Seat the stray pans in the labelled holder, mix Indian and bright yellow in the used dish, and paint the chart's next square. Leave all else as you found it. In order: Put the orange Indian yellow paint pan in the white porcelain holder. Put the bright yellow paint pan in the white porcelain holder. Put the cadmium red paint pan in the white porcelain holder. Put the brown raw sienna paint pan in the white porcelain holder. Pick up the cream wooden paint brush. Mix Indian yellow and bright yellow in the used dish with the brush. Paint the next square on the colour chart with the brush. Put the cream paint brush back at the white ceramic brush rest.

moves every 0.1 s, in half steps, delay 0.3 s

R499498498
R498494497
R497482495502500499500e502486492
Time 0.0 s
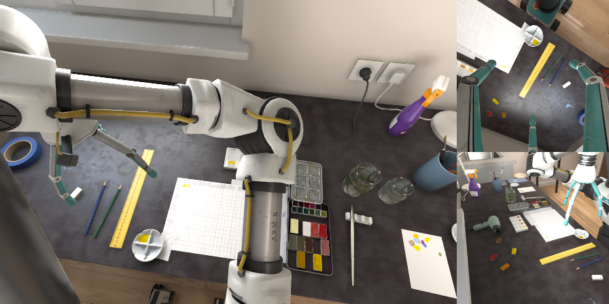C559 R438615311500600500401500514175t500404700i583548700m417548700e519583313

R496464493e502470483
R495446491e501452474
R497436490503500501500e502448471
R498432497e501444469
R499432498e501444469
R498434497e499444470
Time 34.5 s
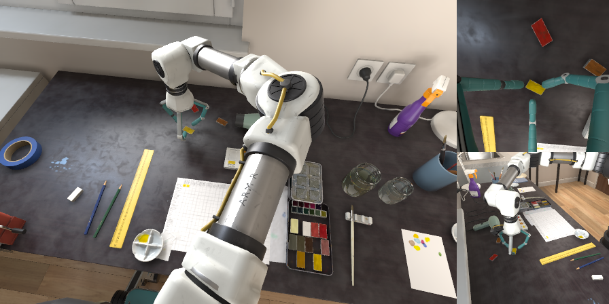C559 R466670376500600500585500448039t500474667i523513667m477513667e527573314

hold
Rt500503500i498499500m502499500
Rt500508500i493496500m507496500
Rt500501500i499499500m501500500
Rt500503498i496497498m505498498
Rt500504500i498498500m503499500
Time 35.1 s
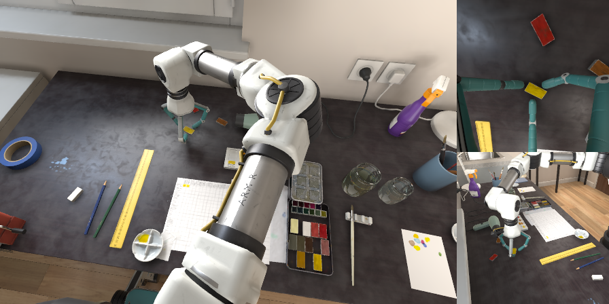C559 R467673376500600500585500448037t500476667i522513667m478512667e527574315

Rt500504501i496498501
Rt500504501i497499501m503498501
Rt500501500i499500500m501499500
Rt500504498i496498498m504498498
Ri495497497m505497497
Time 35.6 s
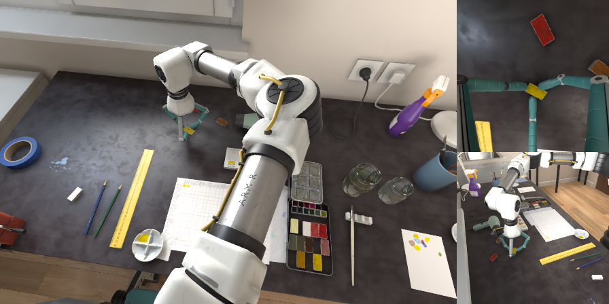C559 R467673376500600500585500448023t500482668i516509667m484509667e527574315

Rt500504498
hold
Ri495498498m505498498
hold
hold
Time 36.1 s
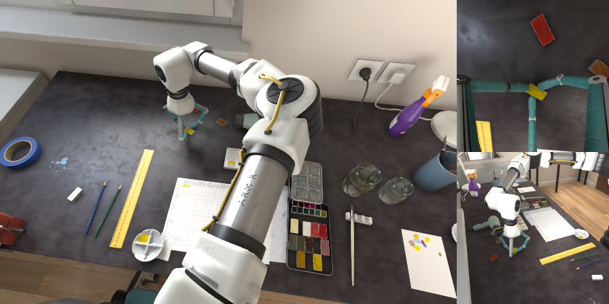C559 R467673376500600500585500448020t500486666i516508667m484508667e527574315

R501484497
R504470495499502498500
R518456487500510500500
R531452478502520499500
R545460470503530501500
R552472466504538500500e552470463
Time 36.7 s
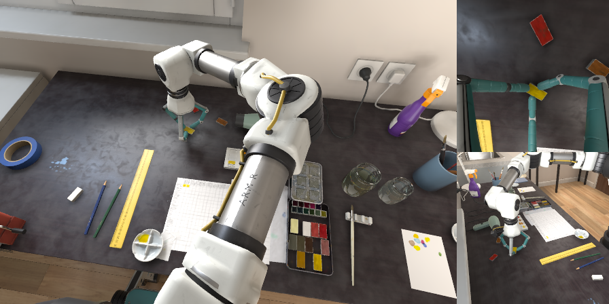C559 R467670376500600500585500447020t500486666i516508667m484508667e528572314

R552484466504542500500e551478464
R550490467506544499500
R548496468506544499500
R548496468505544497500
R547498466505544497500
